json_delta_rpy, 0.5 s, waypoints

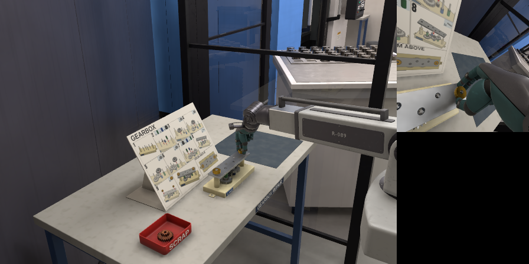R 685 -235 100, 0 1 -100, 70 -71 -1, 23, tips 11 28 121, 26 65 123, 7 68 123, -8 28 65, -17 31 57. Base. Camera 22 999 778, 54 -75 -39, -82 -57 -3

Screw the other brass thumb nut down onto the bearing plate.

{"arm": {"position": {"x": -1.5, "y": -1.1, "z": 0.5}, "rotation": {"roll": -0.5, "pitch": 0.0, "yaw": -65.4}, "grip": 0.07, "thumb": {"thumb_x": 13.8, "thumb_y": 18.6, "thumb_z": -5.8}, "index": {"index_x": -4.1, "index_y": -14.2, "index_z": -2.9}, "middle": {"middle_x": -0.5, "middle_y": -9.6, "middle_z": -3.0}, "ring": {"ring_x": -0.1, "ring_y": 0.1, "ring_z": -1.7}, "little": {"little_x": 0.4, "little_y": 0.1, "little_z": 0.6}}, "base": {"forward": -0.1, "left": 0.0, "turn_left": 0.0}}
